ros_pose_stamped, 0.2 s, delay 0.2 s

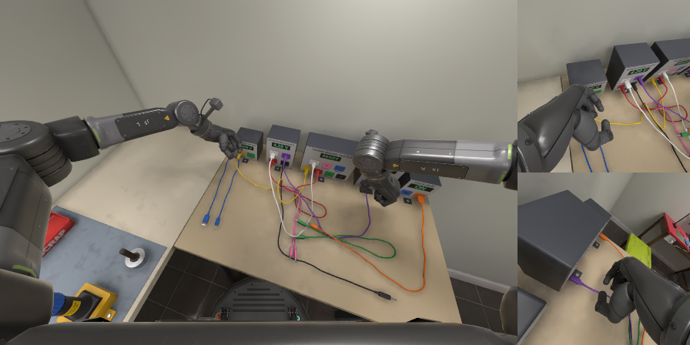R 403 -371 859, 9 4 -100, -29 -95 -7, 6, tips 17 32 106, 18 62 108, 6 44 72, -10 40 66, -22 39 59. L 527 71 912, -47 -49 -74, -88 32 34, 9, tips 18 -30 107, 18 -64 108, 7 -44 75, -10 -40 66, -21 -39 59. Base. Head 0 50. Camera 86 -1 1386, 61 0 -79, 0 -100 0
right_pose: {position: {x: 0.4025, y: -0.3709, z: 0.8586}, orientation: {x: -0.988, y: 0.150, z: -0.040, w: 0.028}}
right_gripper: {position: 0.0057}
right_thumb: {thumb_x: 0.0174, thumb_y: 0.0320, thumb_z: 0.1064}
right_index: {index_x: 0.0179, index_y: 0.0620, index_z: 0.1079}
right_middle: {middle_x: 0.0061, middle_y: 0.0435, middle_z: 0.0717}
right_ring: {ring_x: -0.0099, ring_y: 0.0404, ring_z: 0.0658}
right_little: {little_x: -0.0216, little_y: 0.0394, little_z: 0.0586}
left_pose: {position: {x: 0.5272, y: 0.0707, z: 0.9124}, orientation: {x: 0.580, y: -0.730, z: 0.049, w: 0.358}}
left_gripper: {position: 0.0088}
left_thumb: {thumb_x: 0.0176, thumb_y: -0.0299, thumb_z: 0.1067}
left_index: {index_x: 0.0176, index_y: -0.0637, index_z: 0.1077}
left_middle: {middle_x: 0.0067, middle_y: -0.0436, middle_z: 0.0745}
left_ring: {ring_x: -0.0097, ring_y: -0.0402, ring_z: 0.0658}
left_little: {little_x: -0.0214, little_y: -0.0388, little_z: 0.0594}
base: {forward: 0.0000, left: 0.0000, turn_left: 0.000}
head: {pan: 0.001, tilt: 0.873}

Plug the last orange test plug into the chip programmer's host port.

right_pose: {position: {x: 0.3403, y: -0.3463, z: 0.8576}, orientation: {x: -0.999, y: 0.015, z: 0.004, w: 0.028}}
right_gripper: {position: 0.0056}
right_thumb: {thumb_x: 0.0180, thumb_y: 0.0315, thumb_z: 0.1071}
right_index: {index_x: 0.0176, index_y: 0.0620, index_z: 0.1081}
right_middle: {middle_x: 0.0061, middle_y: 0.0435, middle_z: 0.0737}
right_ring: {ring_x: -0.0100, ring_y: 0.0406, ring_z: 0.0650}
right_little: {little_x: -0.0208, little_y: 0.0394, little_z: 0.0598}
left_pose: {position: {x: 0.5270, y: 0.0705, z: 0.9125}, orientation: {x: 0.580, y: -0.730, z: 0.050, w: 0.358}}
left_gripper: {position: 0.0090}
left_thumb: {thumb_x: 0.0176, thumb_y: -0.0298, thumb_z: 0.1068}
left_index: {index_x: 0.0179, index_y: -0.0635, index_z: 0.1082}
left_middle: {middle_x: 0.0066, middle_y: -0.0437, middle_z: 0.0747}
left_ring: {ring_x: -0.0097, ring_y: -0.0401, ring_z: 0.0658}
left_little: {little_x: -0.0208, little_y: -0.0395, little_z: 0.0587}
